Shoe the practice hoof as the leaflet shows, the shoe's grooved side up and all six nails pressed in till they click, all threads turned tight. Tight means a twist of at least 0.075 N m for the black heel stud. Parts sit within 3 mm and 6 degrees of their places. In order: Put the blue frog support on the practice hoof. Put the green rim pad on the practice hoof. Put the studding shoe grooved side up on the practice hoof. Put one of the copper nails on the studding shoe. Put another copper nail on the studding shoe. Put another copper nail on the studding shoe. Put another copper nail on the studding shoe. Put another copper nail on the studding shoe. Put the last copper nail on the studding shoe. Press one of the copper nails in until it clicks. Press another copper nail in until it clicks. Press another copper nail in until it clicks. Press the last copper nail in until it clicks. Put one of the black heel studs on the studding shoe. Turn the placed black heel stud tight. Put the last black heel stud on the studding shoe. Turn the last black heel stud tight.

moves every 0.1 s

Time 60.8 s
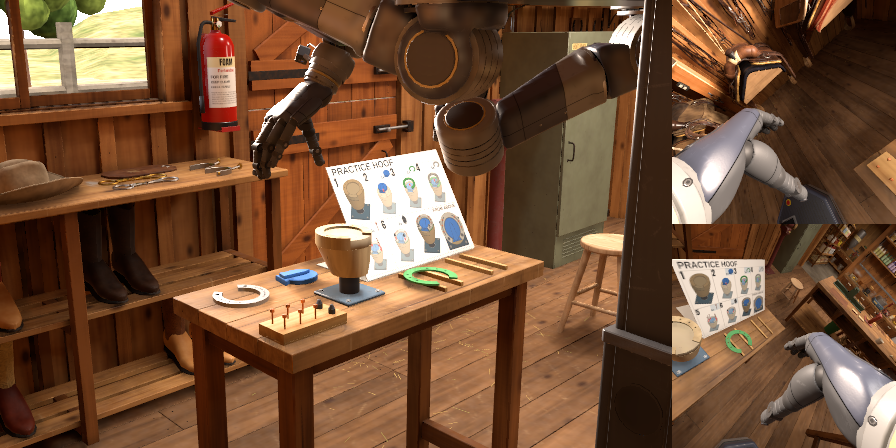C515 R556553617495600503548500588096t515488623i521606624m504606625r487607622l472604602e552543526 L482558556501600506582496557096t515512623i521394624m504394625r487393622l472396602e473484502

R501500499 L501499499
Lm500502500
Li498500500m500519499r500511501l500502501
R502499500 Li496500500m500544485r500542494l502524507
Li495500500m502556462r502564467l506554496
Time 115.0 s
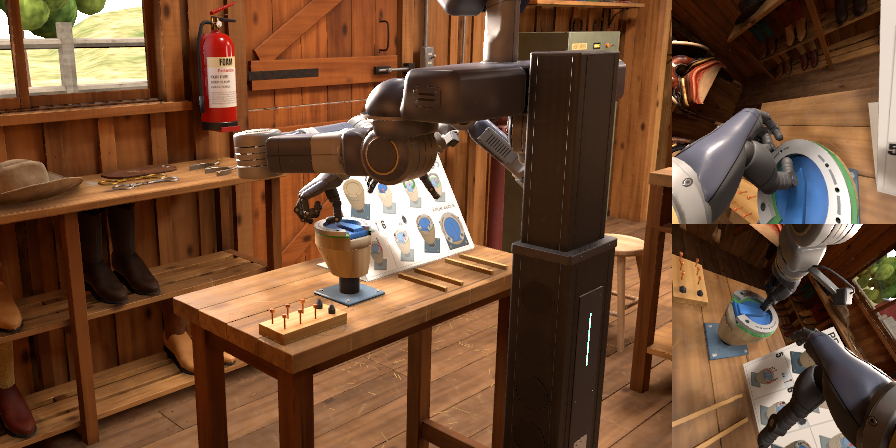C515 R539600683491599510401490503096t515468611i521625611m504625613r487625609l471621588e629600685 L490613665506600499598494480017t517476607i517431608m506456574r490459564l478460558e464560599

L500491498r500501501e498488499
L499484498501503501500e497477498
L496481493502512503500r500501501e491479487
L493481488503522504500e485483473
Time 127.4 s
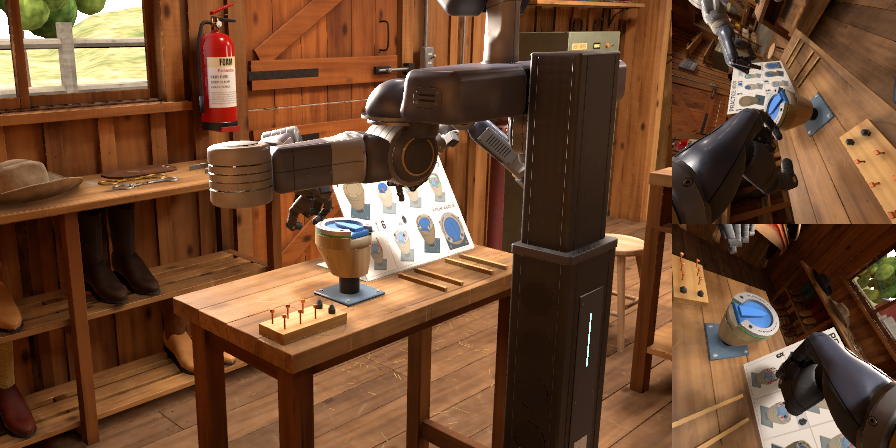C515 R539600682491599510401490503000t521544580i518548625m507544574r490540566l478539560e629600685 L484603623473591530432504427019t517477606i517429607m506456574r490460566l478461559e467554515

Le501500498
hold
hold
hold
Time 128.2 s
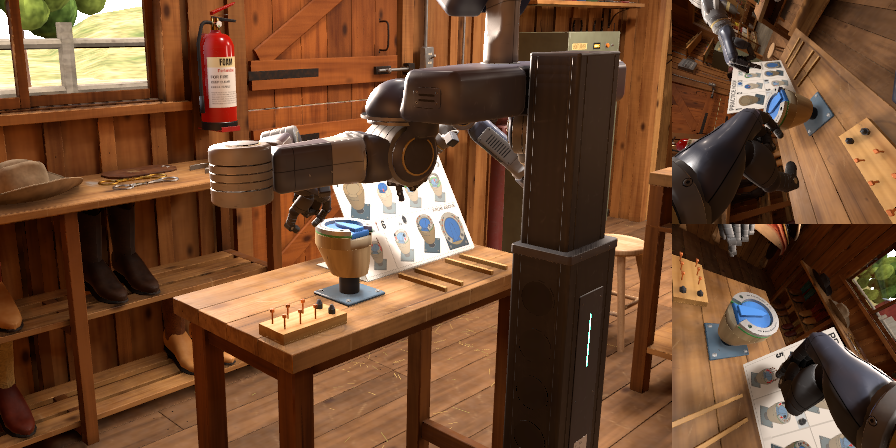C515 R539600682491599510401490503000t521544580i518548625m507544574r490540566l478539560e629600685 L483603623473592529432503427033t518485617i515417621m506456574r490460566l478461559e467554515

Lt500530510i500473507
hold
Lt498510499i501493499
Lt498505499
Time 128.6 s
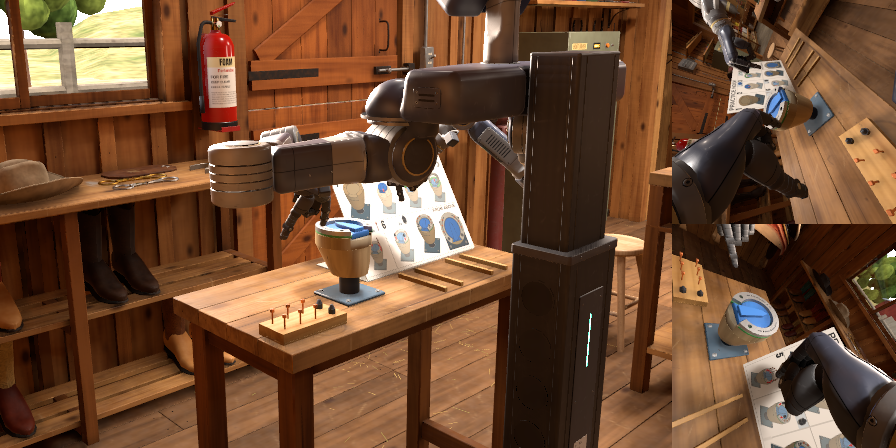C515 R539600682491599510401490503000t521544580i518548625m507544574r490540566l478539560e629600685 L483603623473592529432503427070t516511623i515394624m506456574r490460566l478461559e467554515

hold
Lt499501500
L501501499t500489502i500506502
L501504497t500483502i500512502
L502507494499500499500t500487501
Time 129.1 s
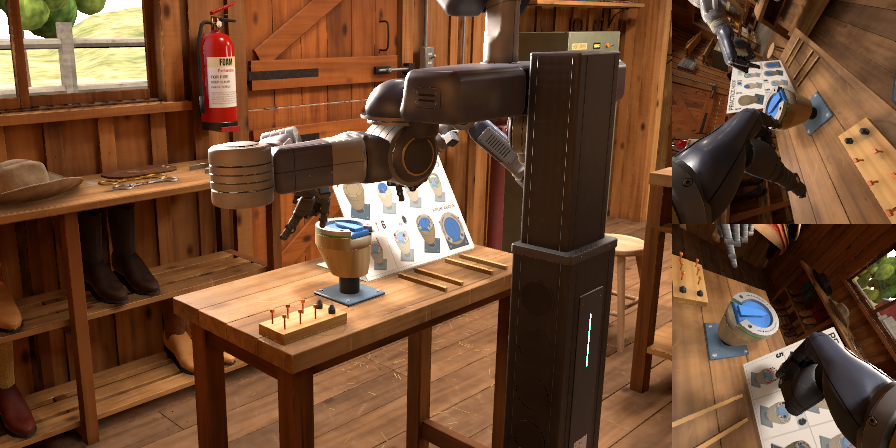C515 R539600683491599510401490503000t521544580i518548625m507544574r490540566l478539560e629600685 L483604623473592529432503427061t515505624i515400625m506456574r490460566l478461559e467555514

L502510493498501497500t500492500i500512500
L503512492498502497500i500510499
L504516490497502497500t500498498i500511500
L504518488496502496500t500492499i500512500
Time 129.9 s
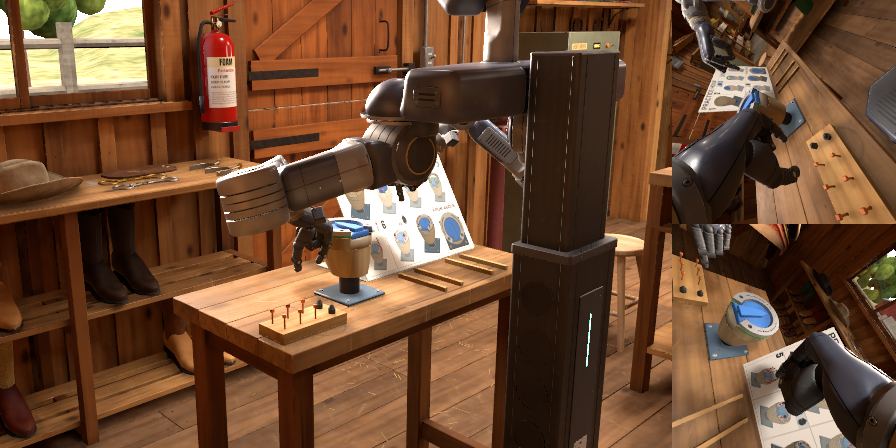C515 R539600682491599510401490503000t521544580i518548625m507544574r490540566l478539560e629600685 L487620613486597522429505430025t515483625i515430626m506456574r490460566l478461559e472563510

L504521486496502496500t500491500i500505500
L504520487496503496500t500501500
L504518489497502496500t500497499i500509498m500500499r500500499
L503516492497501497500t500496500i500501500m499500500r500500501
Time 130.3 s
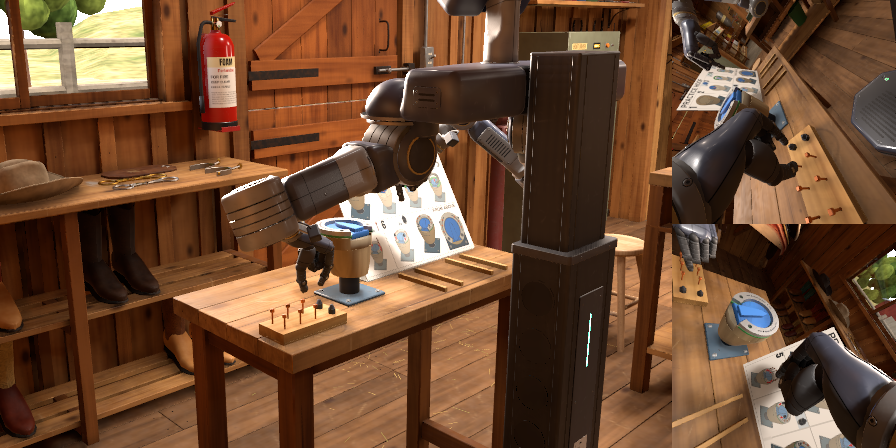C515 R539600682491599510401490503000t521544580i518548625m507544574r490540566l478539560e629600685 L489629608493598517427507432017t515478624i516435625m506456574r490460566l478461559e475568508

L502513494498501498500t500495500r500500501
L501511496499501499500t500496500m500500501
L501509498t500497499i500503499r500500499e499502502
L501509499t499498500i499500500r500500499e498501503
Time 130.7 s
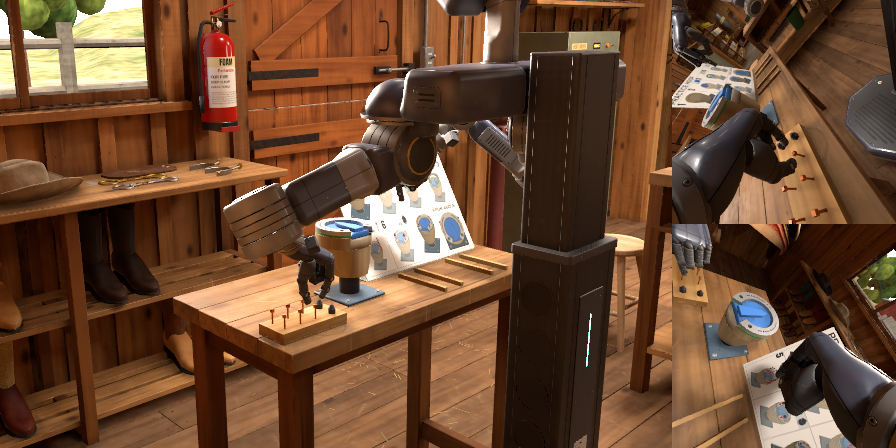C515 R539600682491599510401490503000t521544580i518548625m507544574r490540566l478539560e629600685 L489635606496599515426507433011t515472624i516436625m506456574r490460566l478461559e475570508

L501507499
L501506499t500500501
L501506499i500499500
L501505500
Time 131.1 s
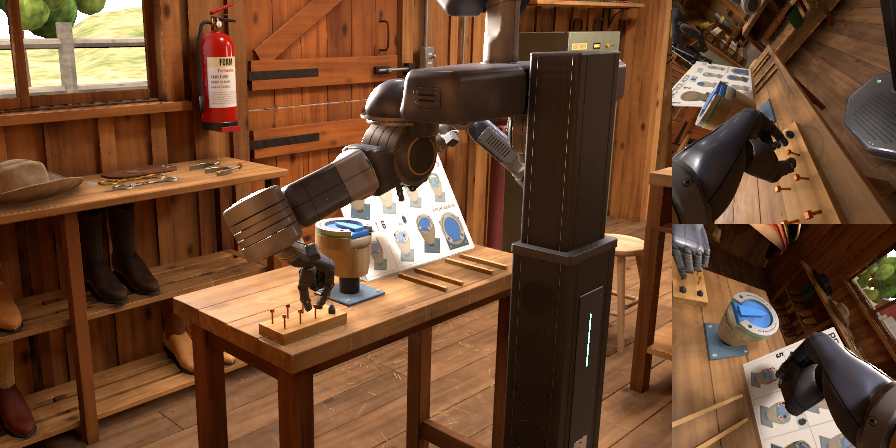C515 R539600682491599510401490503000t521544580i518548625m507544574r490540566l478539560e629600685 L490638606496599515426507433011t515472625i515435626m506456574r490460566l478461559e475572508

hold
hold
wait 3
Lt500494500i500505500
hold
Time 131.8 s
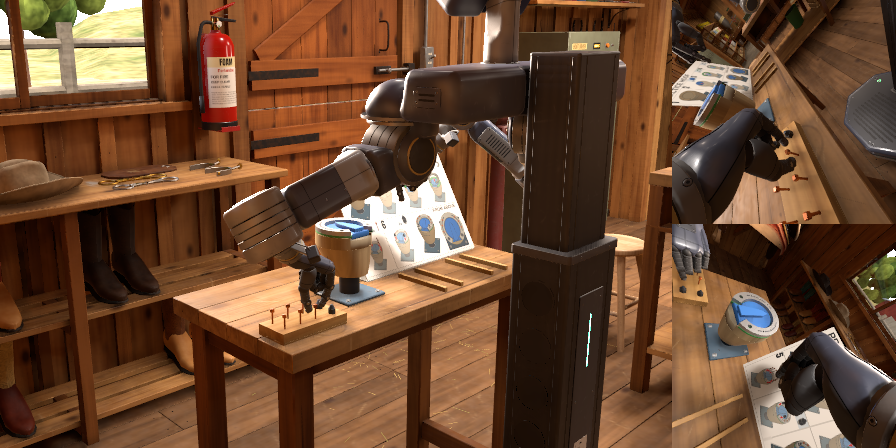C515 R539600682491599510401490503000t521544580i518548625m507544574r490540566l478539560e629600685 L490639606496599515426507433007t515469625i515437626m506456574r490460566l478461559e475572509

Lt500494500i501505500
Lt500494500i501505500
Lt500494499i501505500
Lt500494499i500505500
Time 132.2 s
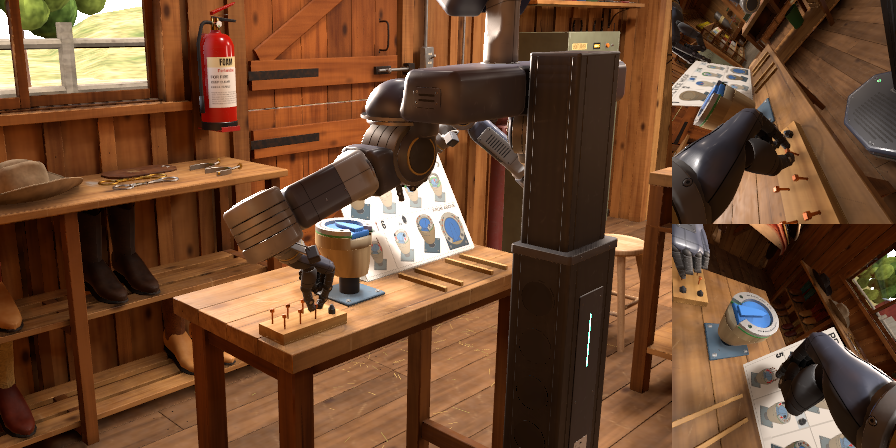C515 R539600682491599510401490503000t521544580i518548625m507544574r490540566l478539560e629600685 L489639606495599515426507433000t515463625i516443626m506456574r490460566l478461559e475572509

Lt500499500i500505500
Lt500495498i500504498m500500499
Lt501492497i502507497m500500497r500500497l501500498
Lt501491497i501506497
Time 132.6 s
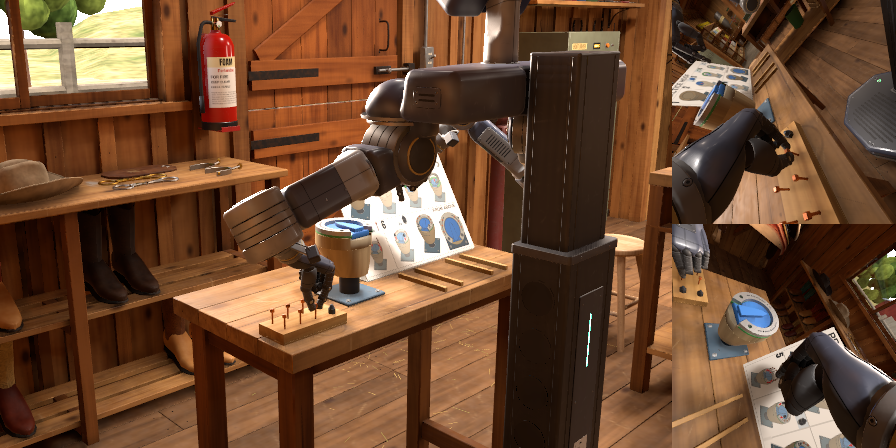C515 R539600682491599510401490503000t521544580i518548625m507544574r490540566l478539560e629600685 L490639606495599515426507433000t515462624i516444625m506456573r490460564l479461558e475572509

Lt501491498i501508498m500500497r500500497l501500497
Lm500500497r500500497
Lm500500497l500500498
Lm500500497r500500497l500500498
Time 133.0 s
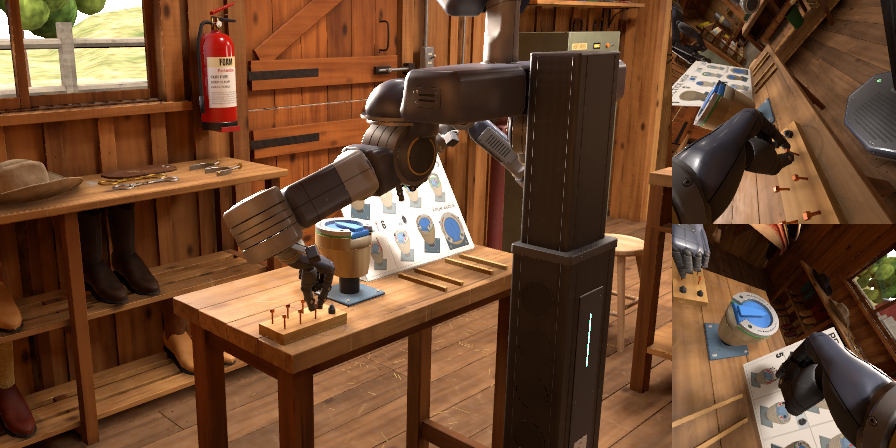C515 R539600682491599510401490503000t521544580i518548625m507544574r490540566l478539560e629600685 L490639606496599515426507433000t515462625i516444626m506456569r490460561l479461555e475572509

hold
Lm500500497r500499498l500499498
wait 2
Lm500499498r500499499l500499499
hold
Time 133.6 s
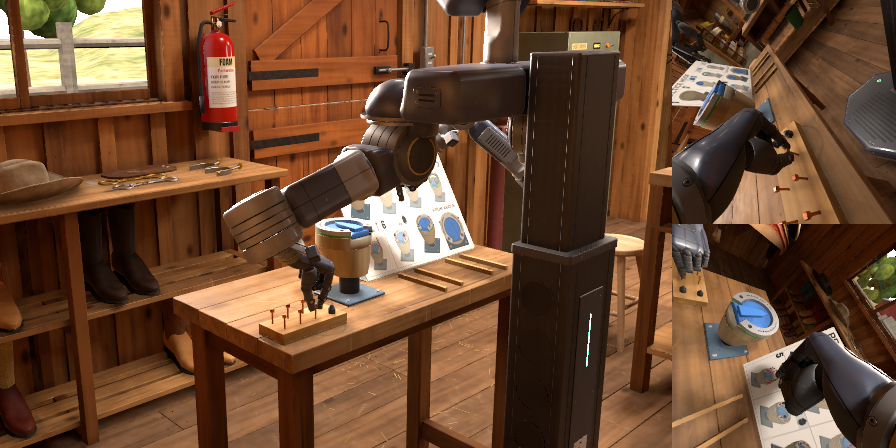C515 R539600682491599510401490503000t521544580i518548625m507544574r490540566l478539560e629600685 L489639606495599515426507433000t515462625i516444626m506456566r490459559l478460553e475572509

L501496499
L501486499r499499499
L500473500
L501460500e496479499
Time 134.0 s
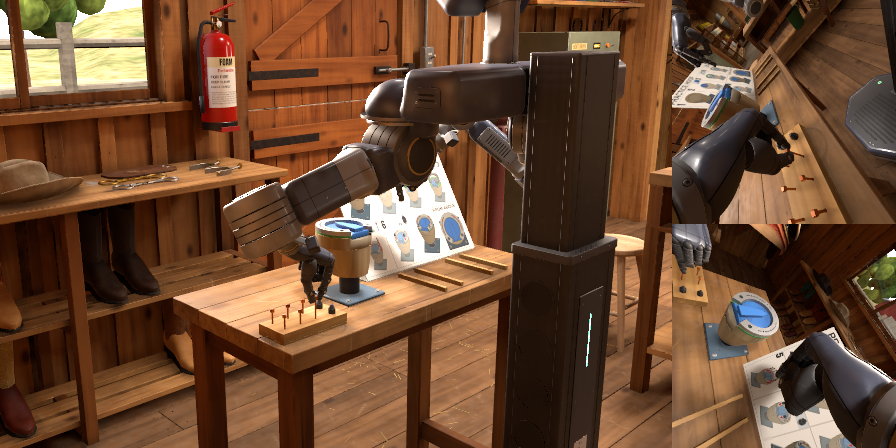C515 R539600682491599510401490503000t521544580i518548625m507544574r490540566l478539560e629600685 L489632606495599515426507433000t515462625i516444626m506455565r490458558l478459553e475569508

L501451500e496474498
L501445501e496471499
L503443506e492472507
L508448521e480474521
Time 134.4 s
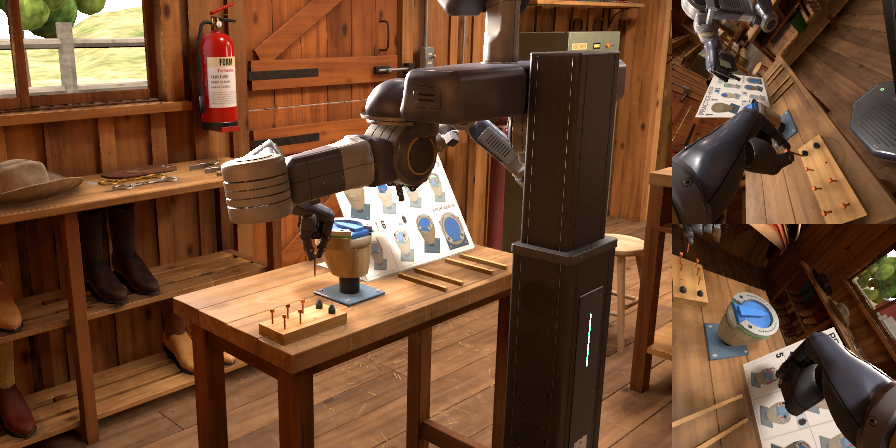C515 R539600682491599510401490503000t521544580i518548625m507544574r490540566l478539560e629600685 L490609607495599515426507433000t515462625i516444626m506455565r490458558l478459553e473557508

L512459536e471474540
L515473548e467477554
L517484556e469481563
L518492558e476483569
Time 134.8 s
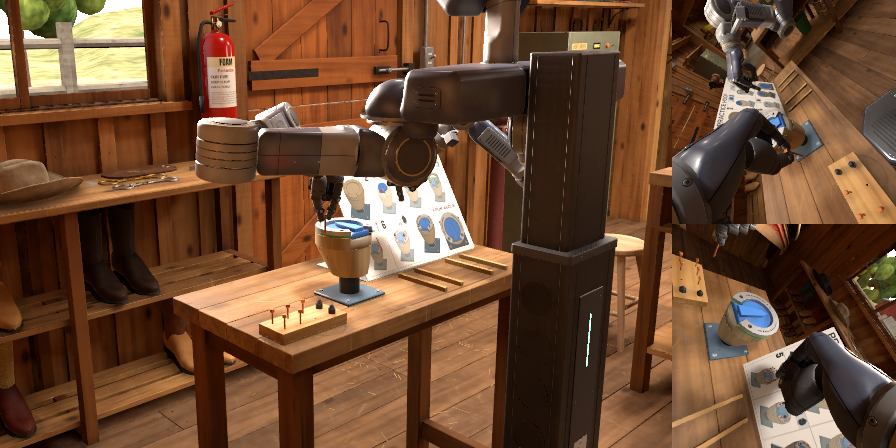C515 R539600683491599510401490503000t521544580i518548625m507544574r490540566l478539560e629600685 L495596627495599514426506433000t515462625i516444626m506455565r490458558l478459553e459546530

L519496558e483487568
L519498557e491490568
L518498556e497494564
L517498554e503497561
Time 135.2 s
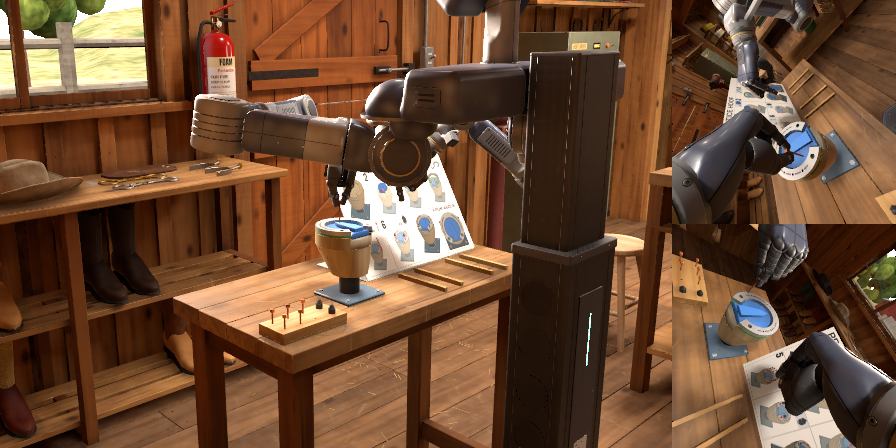C515 R539600683491599510401490503000t521544580i518548625m507544574r490540566l478539560e629600685 L503595653496599514426506433000t515462625i516444626m506455565r490458558l478459553e454541560

L514500547e506497550
L509505531
L505507516
L501505505
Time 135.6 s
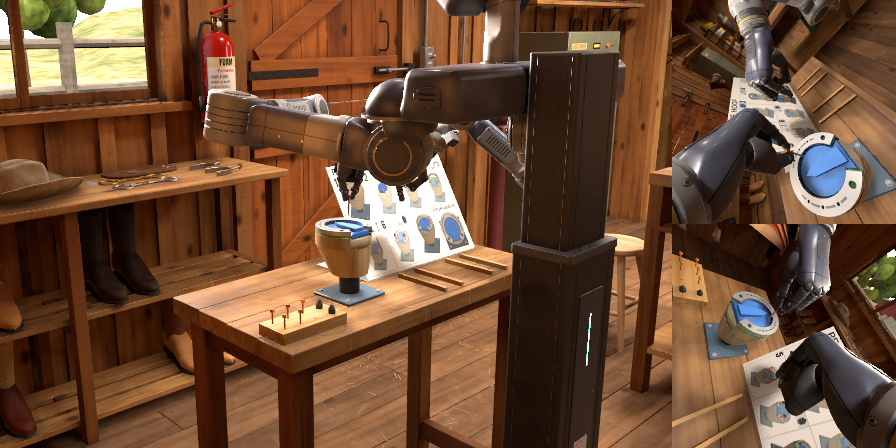C515 R539600683491599510401490503000t521544580i518548625m507544574r490540566l478539560e629600685 L507596669495599514426506433000t515462625i516444626m506455565r490458558l478459553e455541576

hold
hold
hold
hold
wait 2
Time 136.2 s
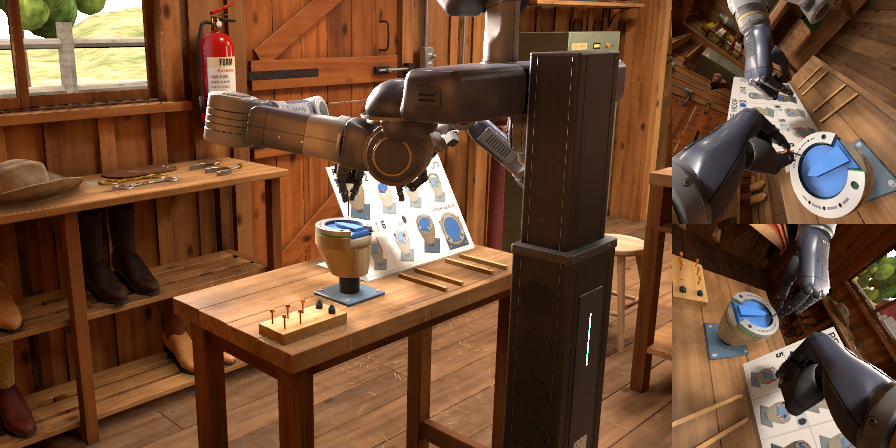C515 R539600683491599510401490503000t521544580i518548625m507544574r490540566l478539560e629600685 L507596669495599515426507433000t515462625i516444626m506455565r490458558l478459553e455541576

L497500505500500499500
L493500512
L492501514500500499500
L494501512
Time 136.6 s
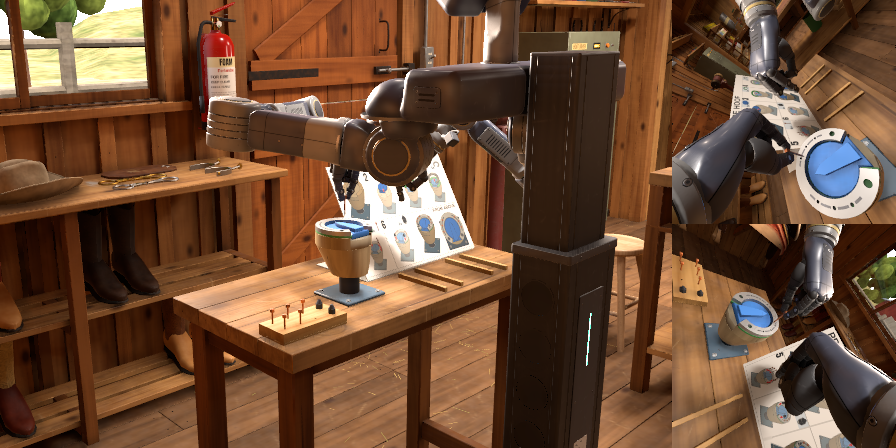C515 R539600683491599510401490503000t521544580i518548625m507544574r490540566l478539560e629600685 L504597674497599515426508433000t515462625i516444626m506455565r490458558l478459553e456544579

L497501506
L499502501
L500503498
L500504498e500500500
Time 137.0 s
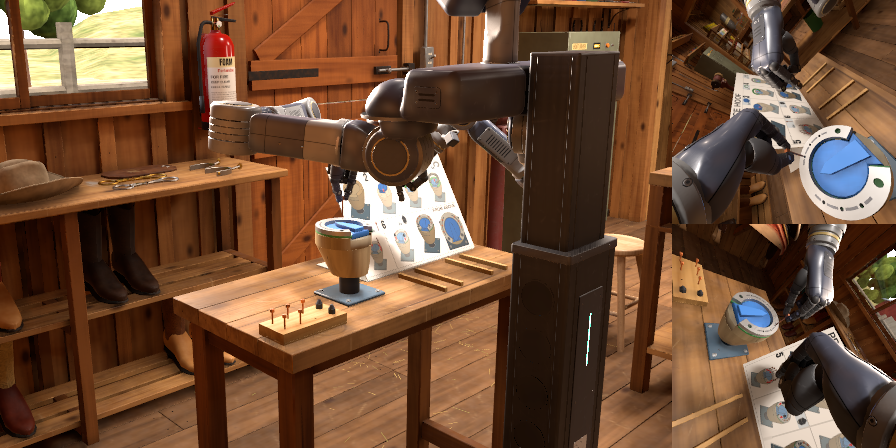C515 R539600683491599510401490503000t521544580i518548625m507544574r490540566l478539560e629600685 L503598675497599515426508433000t515462625i516444626m506455565r490458558l478459553e456546580

L500506499e500502501
L501507499e500503501
L501507499
L501507499
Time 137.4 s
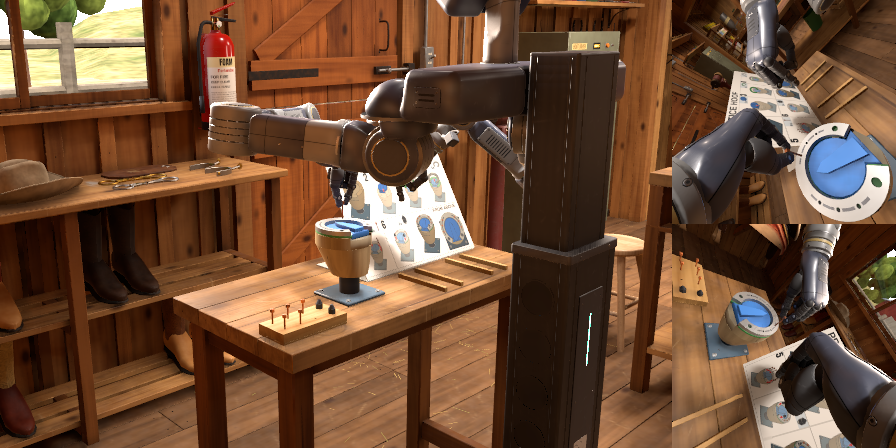C515 R539600683491599510401490503000t521544580i518548625m507544574r490540566l478539560e629600685 L503601675497599515426508433000t515462625i516444626m506455565r490458558l478459553e456546580

L500506499
L500504499
hold
hold
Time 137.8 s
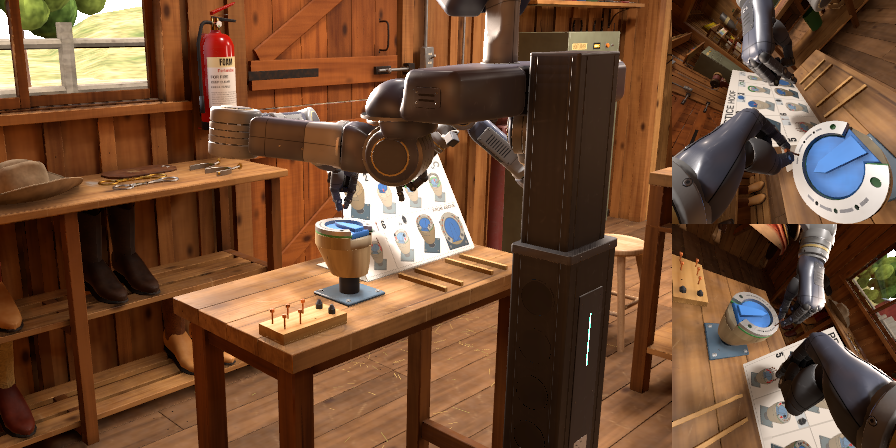C515 R539600683491599510401490503000t521544580i518548625m507544574r490540566l478539560e629600685 L503603675497599515426508433000t515462625i516444626m506455565r490458558l478459553e456548581

hold
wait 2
Lt500496499i501504499
Lt501500500i500501500
Lt500502500i500499500
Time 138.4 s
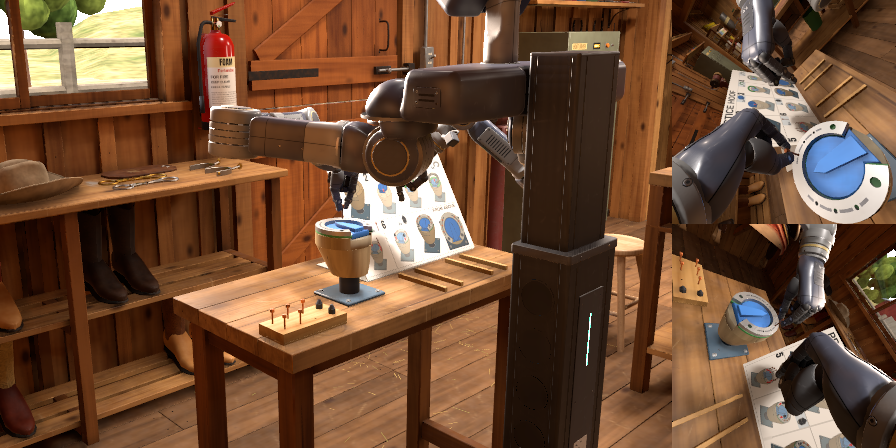C515 R539600683491599510401490503000t521544580i518548625m507544574r490540566l478539560e629600685 L503603675497599515426508433000t515462625i516443626m506455565r490458558l478459553e456548581

Lt500503500i499497500
Lt500504500i499496500
Lt500507499i499492499m500500502r500500502l500500502
Lt500507499m500502504r500500503
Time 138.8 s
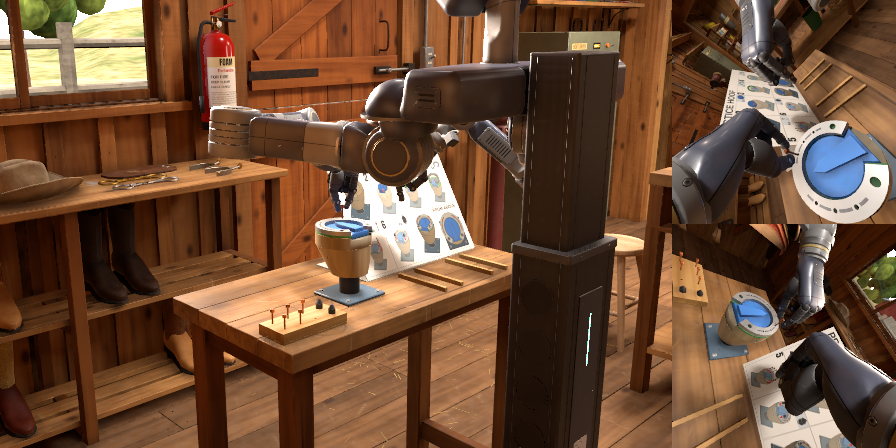C515 R539600683491599510401490503000t521544580i518548625m507544574r490540566l478539560e629600685 L503603675497599515426508433005t515467625i515439626m507455565r490458558l478459553e456548581

Lt500505500m500501503r500501504l501502503
Lm500502505r500500504l501502503
Lr500500502l500500503
Lm500501504r500500502l500500503
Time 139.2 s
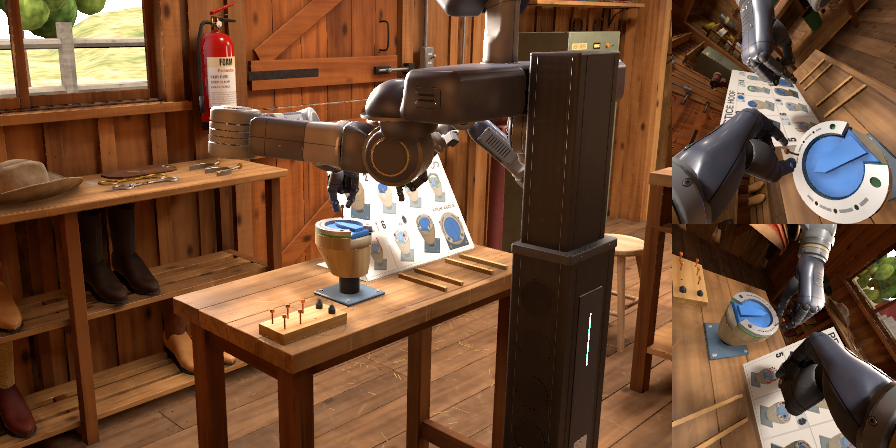C515 R539600683491599510401490503000t521544580i518548625m507544574r490540566l478539560e629600685 L503603675497599515426508433011t515472625i515434625m507457570r490458563l478460557e456548581

Lr500500502
L499494496m500500502
L498484491m500499502r500500502
L494482477r500501501l501500501e495490478
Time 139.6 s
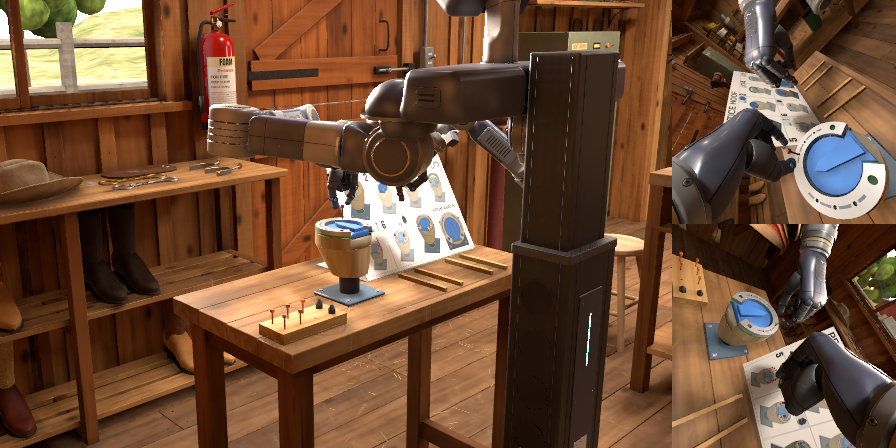C515 R539600683491599510401490503000t521544580i518548625m507544574r490540566l478539560e629600685 L503600674497599515426508433011t515472625i515434625m507458573r490458565l478460559e455546579

L488489457e492493459
L483496442r500501501e492499442
L481498437e496504435
L481498436e503506433
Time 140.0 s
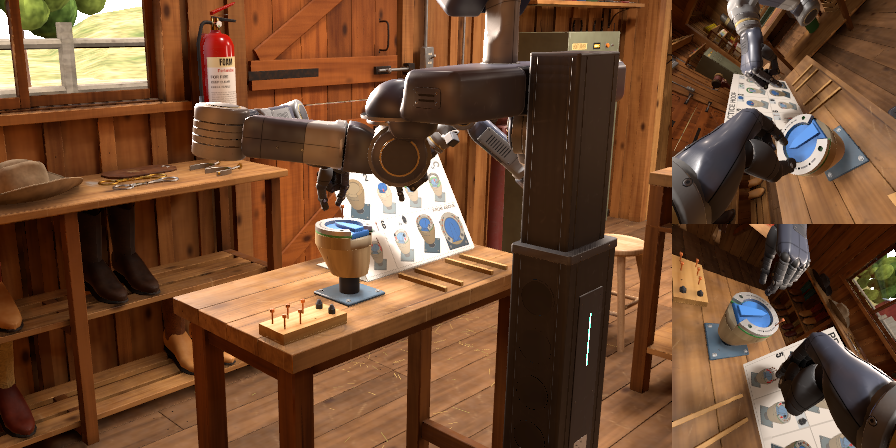C515 R539600682491599510401490503000t521544580i518548625m507544574r490540566l478539560e629600685 L497597651496599515427508433011t515472625i515434625m507457574r490460566l479461560e453545554

L482499436e510510430
L482499436e518512431
L482500437e526512433
L482506438499500501500e532517438
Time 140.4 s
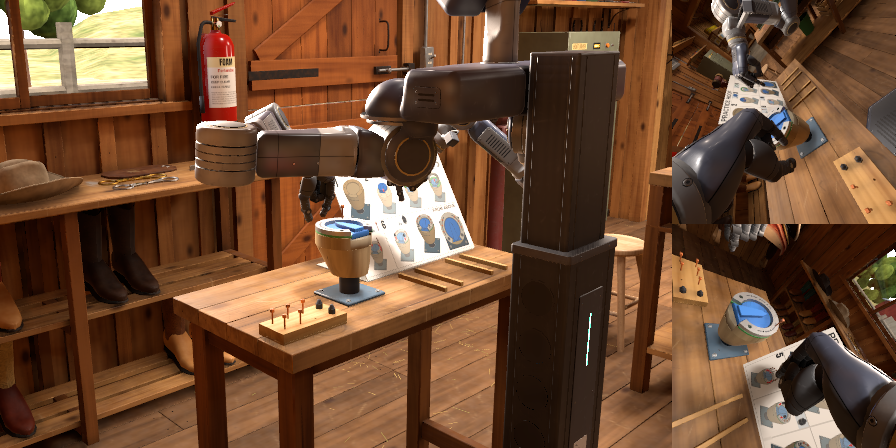C515 R539600682491599510401490503000t521544580i518548625m507544574r490540566l478539560e629600685 L489597623497599516427508433011t515472625i515434625m507457574r490460566l479461560e462549523

L482515440e538520443
L485529449e537522455
L490547464e528527473
L494557481e516527488
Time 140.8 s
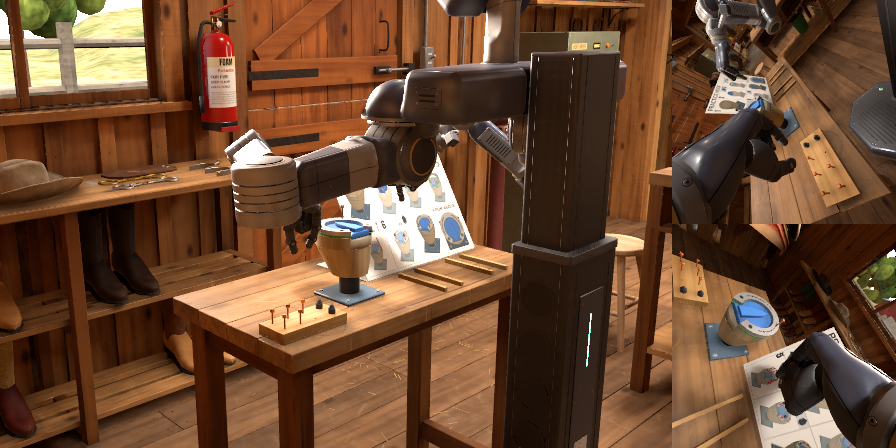C515 R539600682491599510401490503000t521544580i518548625m507544574r490540566l478539560e629600685 L483610601496599515427508432011t515472625i515434625m507457574r490460566l479461560e478560503

L498560493e507527499
L501553498e503525503
L501539499
L501527499
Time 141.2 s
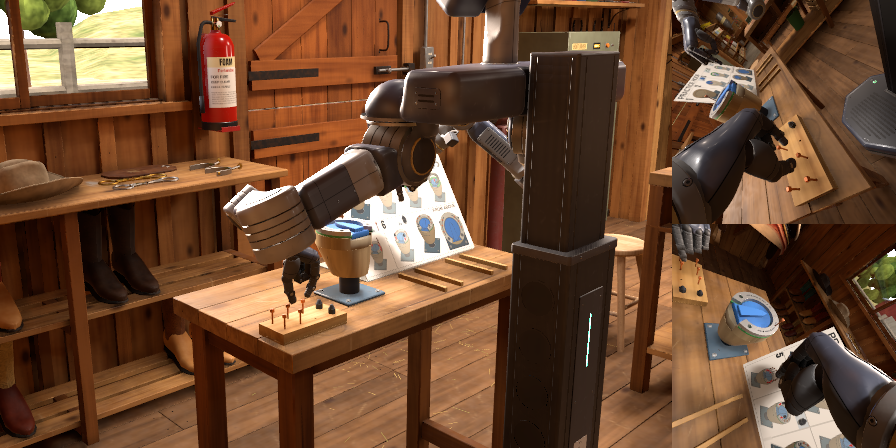C515 R539600683491599510401490503000t521544580i518548625m507544574r490540566l478539560e629600685 L482633599496599515426507433011t515472625i515434625m507457574r490460566l479461560e481571503

L501519499
L500512500
hold
L501500499
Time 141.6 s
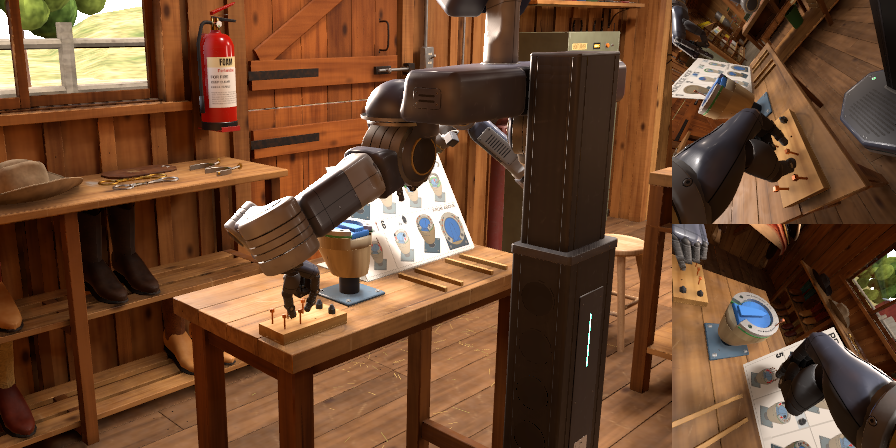C515 R539600682491599510401490503000t521544580i518548625m507544574r490540566l478539560e629600685 L482639599496599515427507433011t515472625i515434625m507457574r490460566l479461560e481575504

hold
hold
hold
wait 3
L500500501
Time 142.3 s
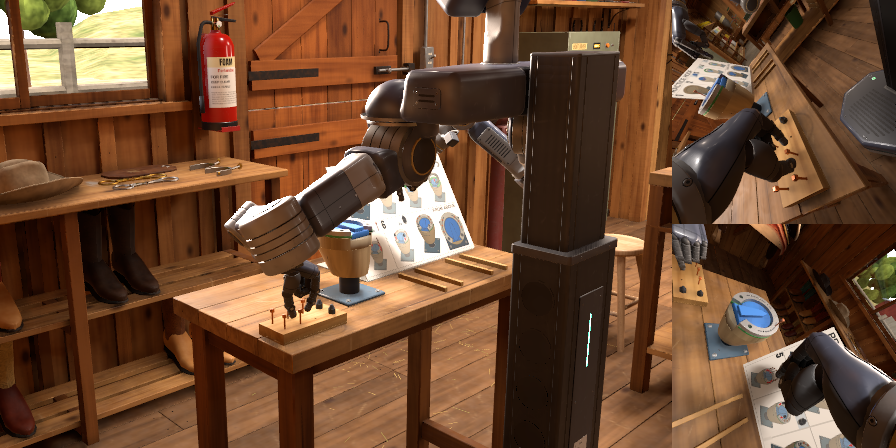C515 R539600682491599510401490503000t521544580i518548625m507544574r490540566l478539560e629600685 L482639599496599515426507433011t515472625i515434625m507457574r490460566l479461560e481575504

hold
hold
hold
Lt500493499i500505500
hold
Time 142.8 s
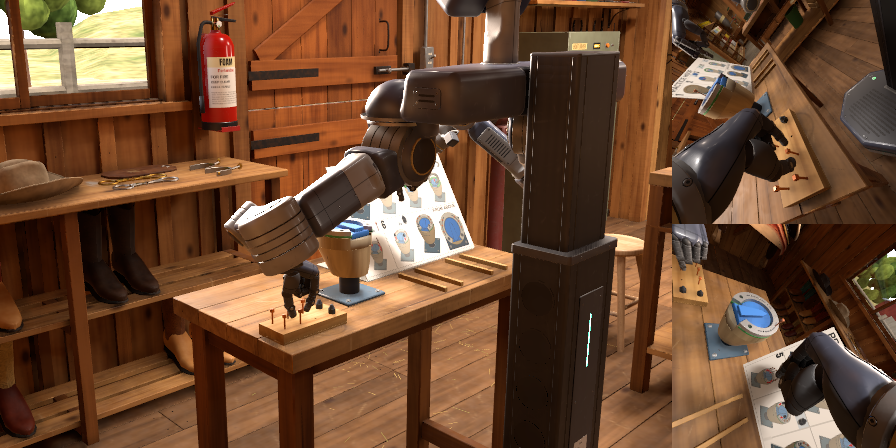C515 R539600682491599510401490503000t521544580i518548625m507544574r490540566l478539560e629600685 L482639599496599515427507433007t515469624i515436625m507457574r490460566l479461560e481575504

Lt500494500
Lt500496500i500505500
Lt500497500i500505500
Lt500496500i500505500
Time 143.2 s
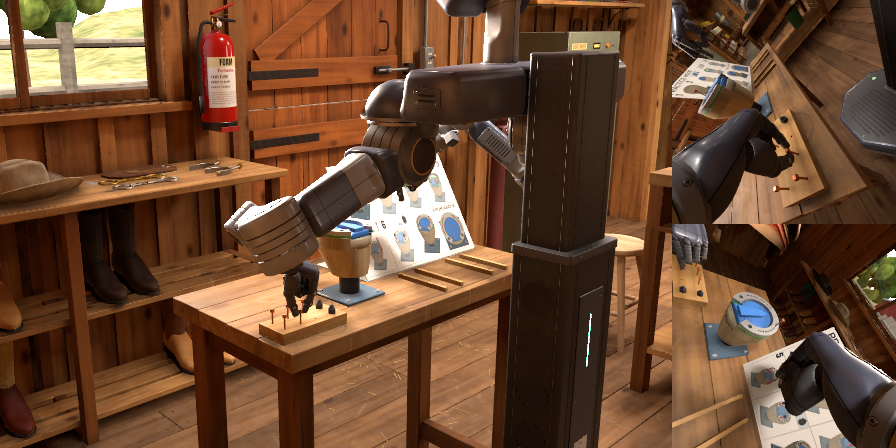C515 R539600682491599510401490503000t521544580i518548625m507544574r490540566l478539560e629600685 L482639599496599515427507433000t515464624i516442626m507457574r490460566l479461560e481575504

Lt500496500i501505500
Lt501500500i500502500
Lt501496498i501506498m500500499r500500499l500500499
Lt501493497i501508497m500500497r500500497l500500497
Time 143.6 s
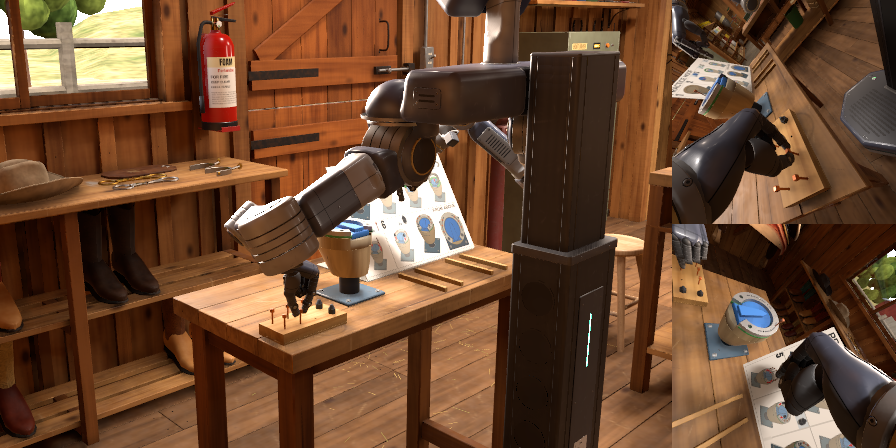C515 R539600682491599510401490503000t521544580i518548625m507544574r490540566l478539560e629600685 L482639599496599515427507433000t515464624i516444626m507457573r490460566l479461559e481575504

Li501506497
Lt500491498i501507498m500500497r500500497
Lm500500497r500500497l501499498
Lt501492498m500500497l501499498
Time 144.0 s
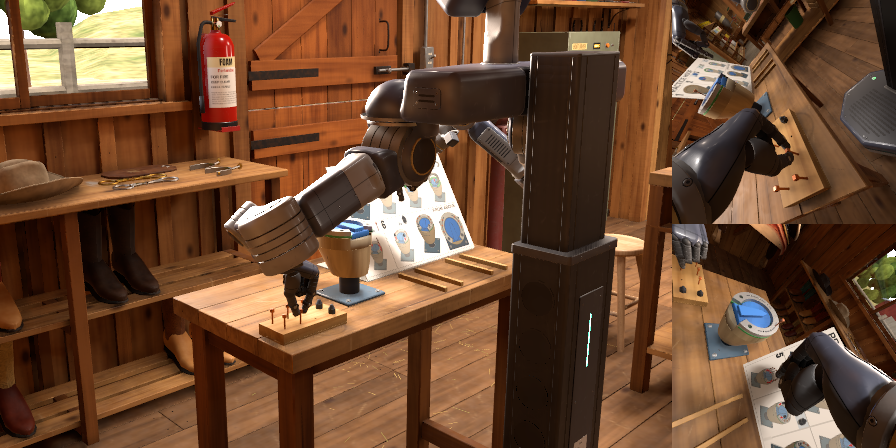C515 R539600682491599510401490503000t521544580i518548625m507544574r490540566l478539560e629600685 L482639599496599515427507433000t515462624i516444626m507457569r490460562l479460556e481575504

Lt501493498m500500497r500500497l501499498
Lm500500497r500499497l500500498
hold
Lm500499498l500500498
hold
Lm500499498r500499499l500499499
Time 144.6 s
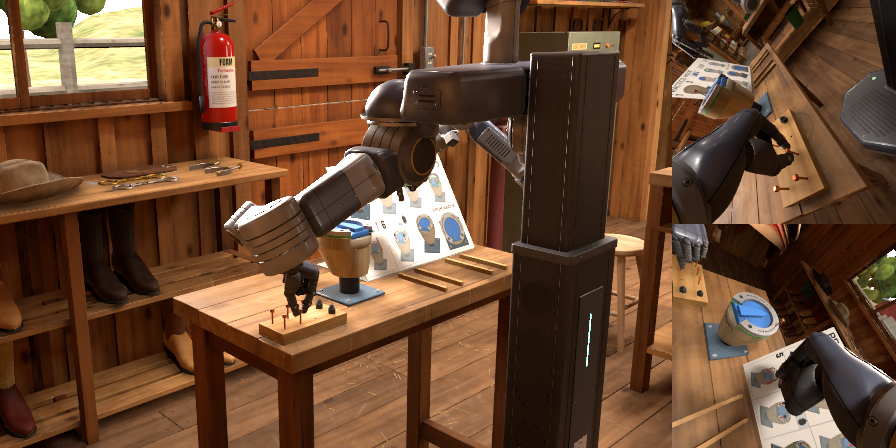C515 R539600682491599510401490503000t521544580i518548625m507544574r490540566l478539560e629600685 L482639599496599515427507433000t515462624i516444626m507455565r490459558l479459553e481575504

L501492499
L501480499e497488499
L501467500e496481498
L501455500e496477497
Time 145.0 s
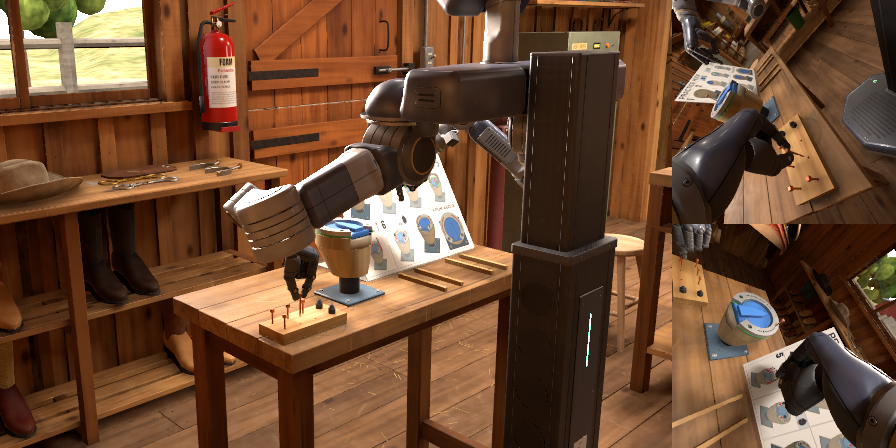C515 R539600682491599510401490503000t521544580i518548625m507544574r490540566l478539560e629600685 L482628599496599515427507433000t515462624i516444626m507455564r490458558l478459552e480570503

L502447505e492475501
L505444514e484474511
L509451528e474475523
L513464545e463477541
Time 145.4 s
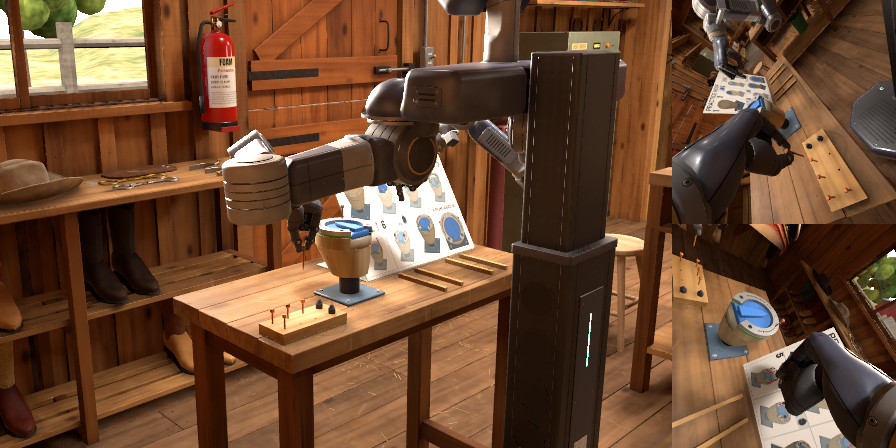C515 R539600682491599510401490503000t521544580i518548625m507544574r490540566l478539560e629600685 L484606609496599514426507433000t515462624i516444626m507455564r490458558l478459552e473558507

L516476556e459481554
L517483559e465483561
Re501499500 L517486560e472484565
L518488560e479486567
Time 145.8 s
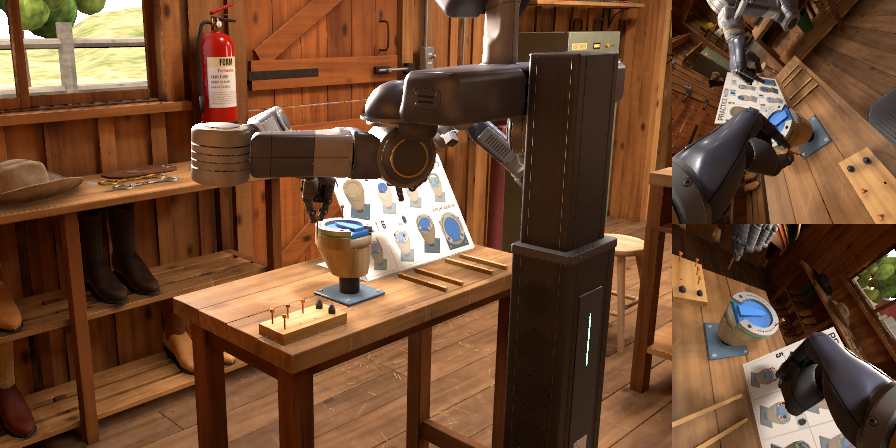C515 R539600683491599510401490503000t521544580i518548625m507544574r490540566l478539560e629600686 L491598635496599514426506433000t515462624i516444626m507455564r490458558l478459552e457550534

L517490559e487486567
L516491556e494490563
L513494546e499495551
L508501529
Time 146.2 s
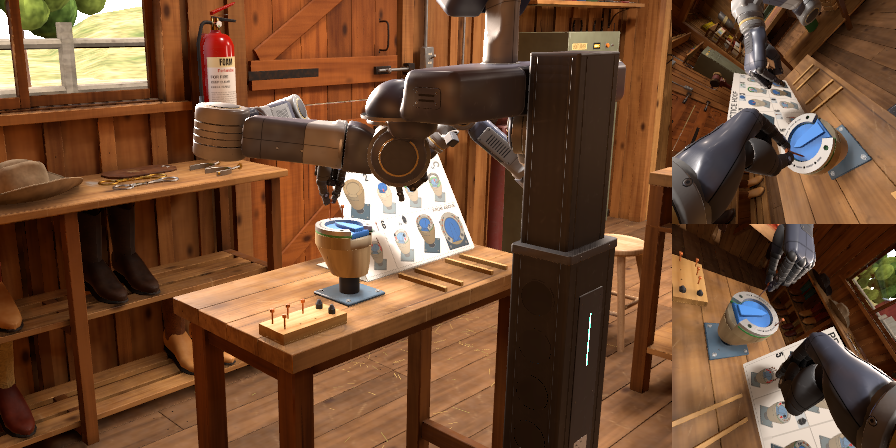C515 R539600683491599510401490503000t521544580i518548625m507544574r490540566l478539560e629600685 L497595658496599514426506433000t515462624i516444626m507455564r490458558l478459552e453545560

L503505513
L501503504
hold
hold
hold
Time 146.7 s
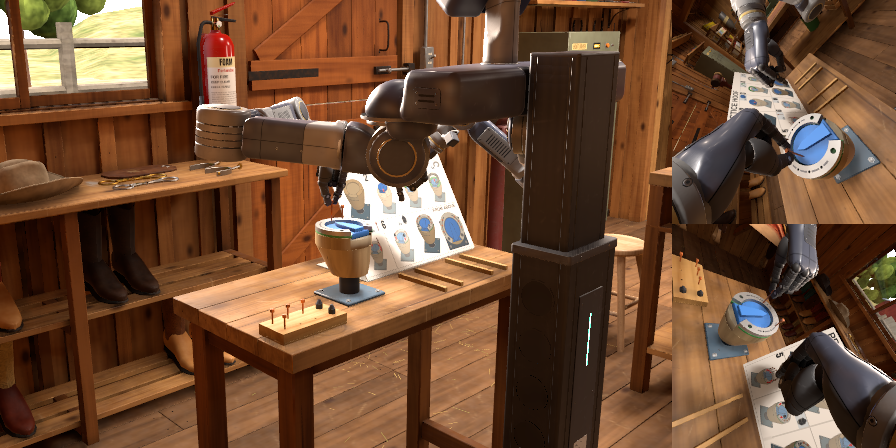C515 R539600682491599510401490503000t521544580i518548625m507544574r490540566l478539560e629600685 L497597660496599515427507432000t515462624i516444626m507455564r490458558l478459552e453546564

hold
hold
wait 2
L496500500
L491500503501500499500
